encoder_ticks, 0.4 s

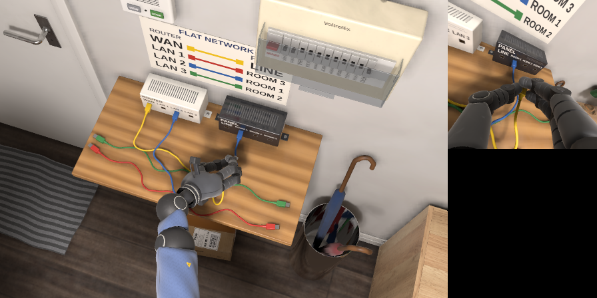R joints -37 53 14 112 5 -48 129, 576 -772 103, 66 -50 -55, -31 -86 41, 0, tips 0 -12 176, 15 2 174, -15 16 179. Torso joints 922. Base. Camera 34 -766 1432, 40 0 -91, 0 -100 0
1626,2653,2204,3328,2109,1504,3514,0,0,-12,176,15,2,174,-15,16,179,922,0,0,2048

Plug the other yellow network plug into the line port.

1659,2699,2168,3270,2022,1651,3510,0,0,-2,171,15,1,173,-15,2,173,921,0,0,2048
